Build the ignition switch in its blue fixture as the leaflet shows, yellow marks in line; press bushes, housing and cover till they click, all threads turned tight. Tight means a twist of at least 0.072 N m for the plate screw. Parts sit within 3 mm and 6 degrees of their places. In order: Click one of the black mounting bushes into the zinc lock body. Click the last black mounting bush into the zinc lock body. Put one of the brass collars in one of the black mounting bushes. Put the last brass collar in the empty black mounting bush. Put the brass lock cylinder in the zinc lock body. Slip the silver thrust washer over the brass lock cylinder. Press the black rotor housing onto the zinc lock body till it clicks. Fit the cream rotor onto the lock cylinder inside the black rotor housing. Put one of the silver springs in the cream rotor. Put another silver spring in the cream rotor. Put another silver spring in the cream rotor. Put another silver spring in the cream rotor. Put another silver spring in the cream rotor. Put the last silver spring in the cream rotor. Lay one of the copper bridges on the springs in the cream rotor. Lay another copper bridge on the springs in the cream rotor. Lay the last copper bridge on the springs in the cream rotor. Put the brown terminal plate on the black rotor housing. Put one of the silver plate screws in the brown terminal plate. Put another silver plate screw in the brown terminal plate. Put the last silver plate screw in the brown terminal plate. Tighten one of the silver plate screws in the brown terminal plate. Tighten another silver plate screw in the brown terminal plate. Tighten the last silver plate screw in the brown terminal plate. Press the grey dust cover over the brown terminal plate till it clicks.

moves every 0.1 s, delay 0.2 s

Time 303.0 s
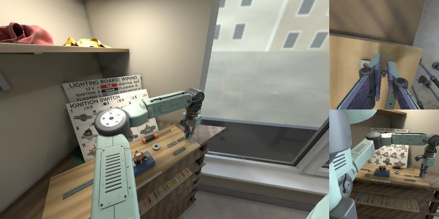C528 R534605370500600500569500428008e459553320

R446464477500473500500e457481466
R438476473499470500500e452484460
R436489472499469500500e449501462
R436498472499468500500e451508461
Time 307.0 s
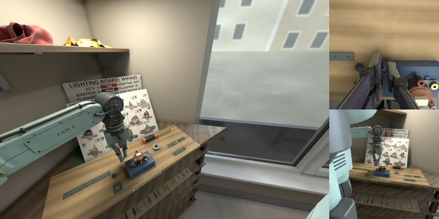C528 R453598332500600500582500557008e408552255

R520480508
R529490511
R531498512e508498527
R523505509e503508524
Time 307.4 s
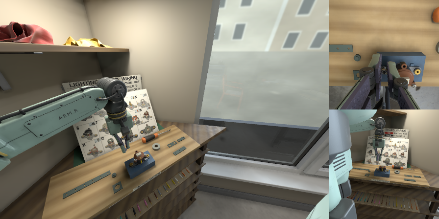C528 R459587334500600500582500557008e411545258

R512509505e498513515
R504511501
R501511500
R500508500
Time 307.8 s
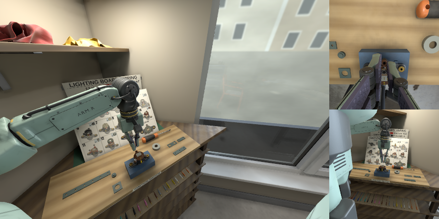C528 R467589337500600500582500557008e413547267

hold
hold
hold
R499500500498500498500
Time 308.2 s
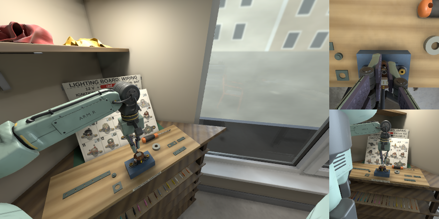C528 R467591337500600500582500557008e412549268

R498502501494500496500
R498503502493500495500
R499503502
R500503501
R500504499
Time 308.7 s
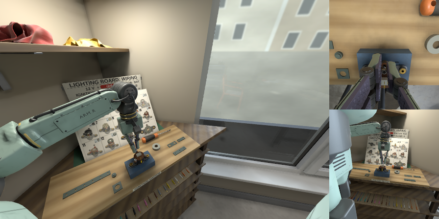C528 R466592337504600494582500557008e412550269

R500504500
R500503500
hold
R500501500
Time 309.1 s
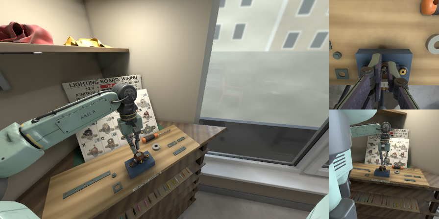C528 R466593337505600493582500557008e412551270

hold
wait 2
R500500500500500500506
hold
hold
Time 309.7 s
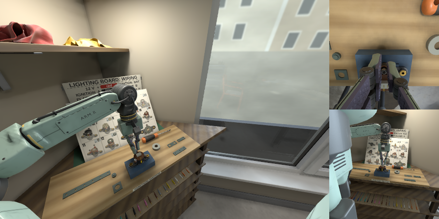C528 R466594337505600493582500557008e412552270

hold
R500498500
R500495500
R500494500
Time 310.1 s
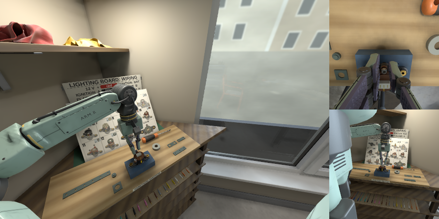C528 R466594337505600493582500557014e412552270

R500494500
R500495500
R500496500
hold
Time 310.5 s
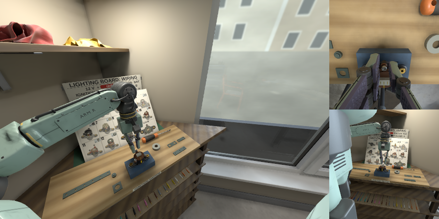C528 R466592337505600493582500557014e412551270

hold
hold
R500497499499493499500
R499495499498485498500
R498497499497475497500e501490491
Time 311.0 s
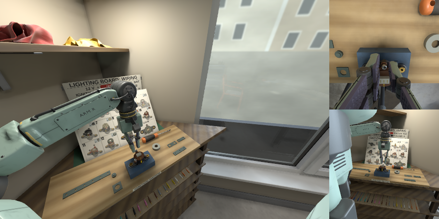C528 R466591337505600493582500557014e412550270

R497501499496470496500
R498503499497472496500
R498505500498479497500
R499504500499488498500
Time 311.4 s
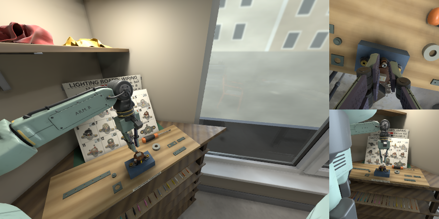C528 R466590337511599492561500579014e412548267

hold
hold
hold
R500503500500498501497
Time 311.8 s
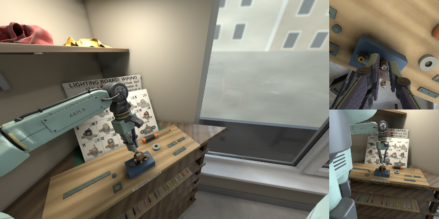C528 R465592337516598492544500590014e412548264

R500506499500496500497e497507500
R500507499500496500500e495512501
R500506500500497500500e495514503
R501504500
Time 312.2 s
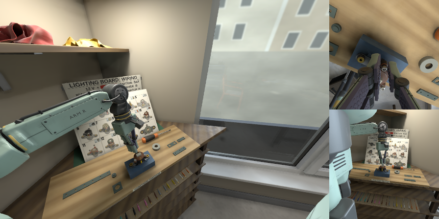C528 R465593337516598493541500591011e411549264

R501503500500503500497
R501501501500522500500
R502500503500542500500
R504501504500555500497e507509528
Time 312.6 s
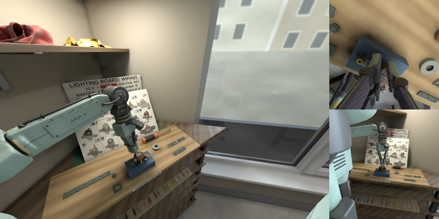C528 R465594337516598493543500590009e410552265

R504501503500561500500e511498525
R505500502500563501500e513486517
R505500501500555500504e510491514
R501500500500514500500e503492500
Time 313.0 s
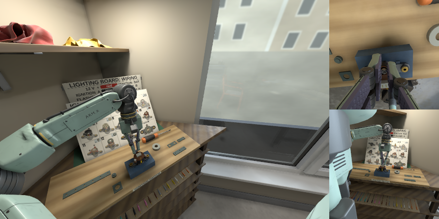C528 R467594338506598484594500535008e412556275

R497500499500469500500
R494500498500443500500e496484474
R495500498500437500500e494486470
R496500497500437500500e492494471
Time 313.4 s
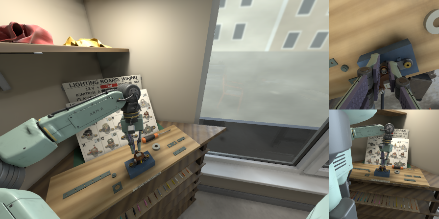C528 R467595338505598483595500532013e414552276

R498500497500446500495e489509480
R500500499500486500500
R502500502500532499500
R504500504500557500500
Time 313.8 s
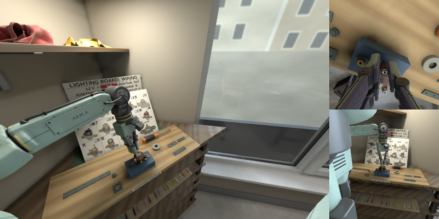C528 R465595337515599492548500588009e411551266

R504500504500562500500e509505527
R505500502500564500500e512488518
R505500501500554500504e510488512
R501500500500513500500e504490500
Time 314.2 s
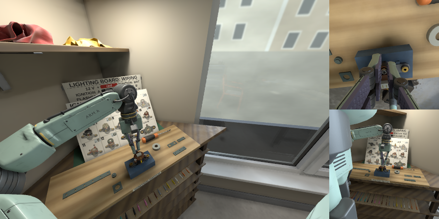C528 R467595338506598484594500534009e412556275

R497500500500469500500
R494499498500442500500e496482473
R495499497500438500500e494490473
R496500496500438500500e491498473
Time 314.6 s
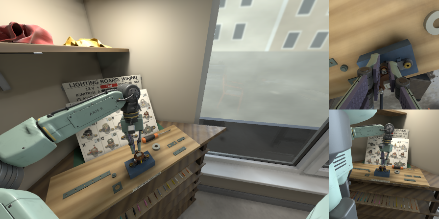C528 R467595338506598484595500533013e414551275

R497500497500445500495e489510479
R499500499500487500500
R502500503500532500500
R504501504500558500500e504518532
